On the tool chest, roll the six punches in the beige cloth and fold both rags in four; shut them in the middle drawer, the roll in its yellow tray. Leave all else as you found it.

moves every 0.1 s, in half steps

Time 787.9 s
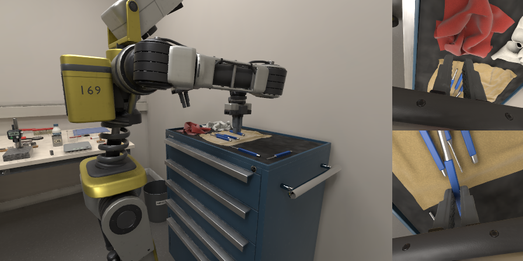C511 R543545454500600500590500544010e547493383 L487520505525597497576483562016e402469521

R440498562501476501500
R443502559500478500500
R462520536500486500500
R487536510
R501534499
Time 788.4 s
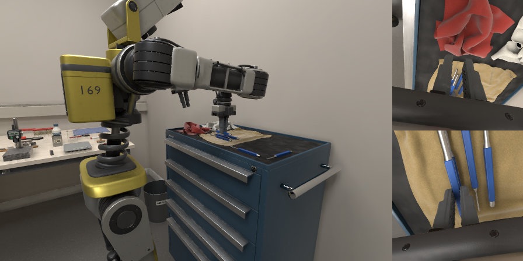C511 R532549466500600500582500557010e542495395 L486520505525597497576482562016e402469521

R501520499
R500510500
hold
hold
hold
hold
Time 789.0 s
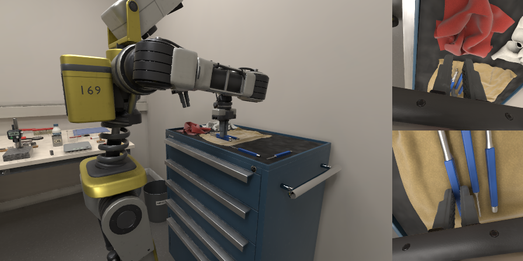C511 R532552466500600500582500557010e542496394 L487520505525597497576483562016e402469521

R500498500500500500510
R500498500500500500506
R500500500
hold
R500496500
